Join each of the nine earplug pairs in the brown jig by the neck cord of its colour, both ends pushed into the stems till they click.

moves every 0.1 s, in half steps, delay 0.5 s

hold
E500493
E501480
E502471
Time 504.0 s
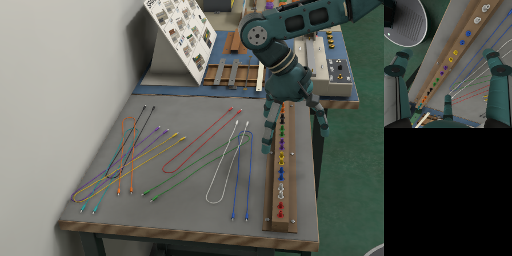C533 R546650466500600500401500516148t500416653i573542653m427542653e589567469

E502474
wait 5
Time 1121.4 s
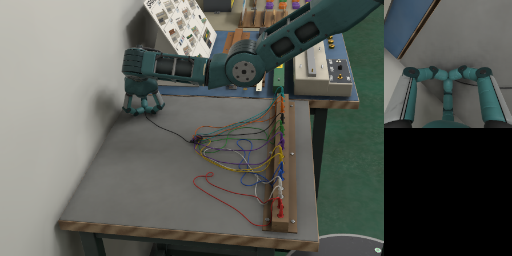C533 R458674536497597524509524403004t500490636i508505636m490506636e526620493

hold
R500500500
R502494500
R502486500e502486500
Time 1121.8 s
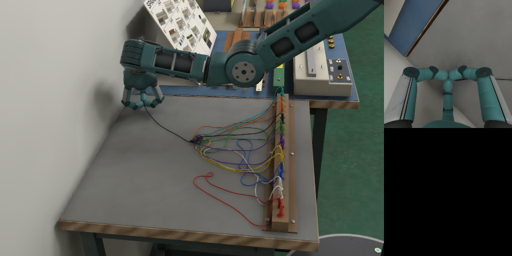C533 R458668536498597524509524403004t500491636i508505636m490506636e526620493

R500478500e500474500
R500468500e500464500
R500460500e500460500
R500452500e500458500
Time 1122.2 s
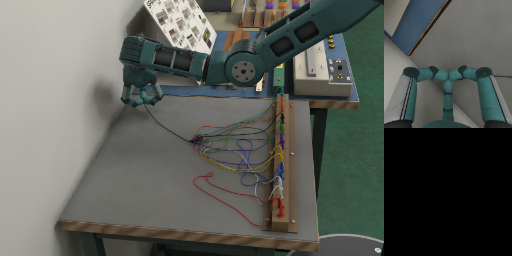C533 R458667536498597524509524403004t500491636i508505636m490506636e526620493

R500448500e500458500
R500454500e500458500
R500458500e500458500
R500458500e500458500
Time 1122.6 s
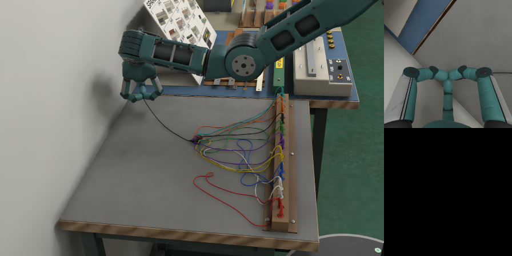C533 R458662536498597524509524403004t500491636i508505636m490506636e526616493

R500460500e500460500
R500458500e500460500
R500460500e500460500
R500462500e500460500
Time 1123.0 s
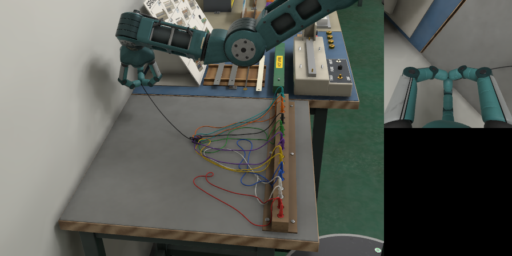C533 R458651536498597524509524403004t500491636i508505636m490506636e526606493

R500460500e500460500
R500460500e500460500
R500460500e500460500
R500462500e500460500
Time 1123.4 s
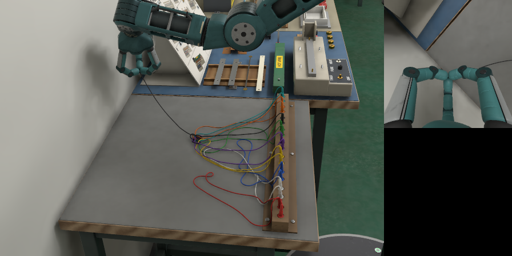C533 R458642536498597524509524403004t500491636i508505636m490506636e526597493

R500460500e500460500
R500460500e500460500
R500460500e500460500
R500462500e500460500
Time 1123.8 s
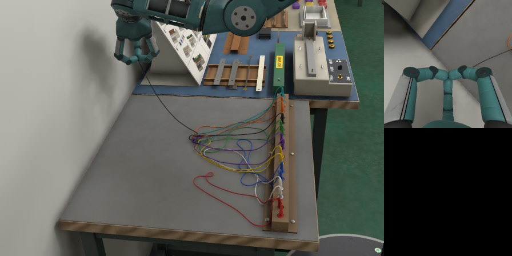C533 R458633536498597524509524403004t500491636i508505636m490506636e526588493

R500460500e500460500
R500460500e500460500
R500460500e500460500
R500460500e500460500
